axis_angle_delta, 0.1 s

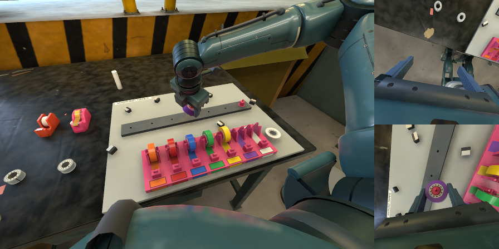R 468 -189 107, 33 -19 -93, -88 -41 -23, 50. L 289 336 312, 0 0 -100, 0 -100 0, 110. Base. Head -22 45. Camera 105 -30 418, 66 -26 -70, -37 -93 0

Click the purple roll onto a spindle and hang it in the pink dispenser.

right position: -4.0 -4.3 1.7; rotation: 0.93 0.24 -0.28 16.3; gripper: 4.1
left position: 0.0 0.0 0.0; rotation: 0.78 -0.55 -0.28 0.1
base: 0.0 0.0 0.0
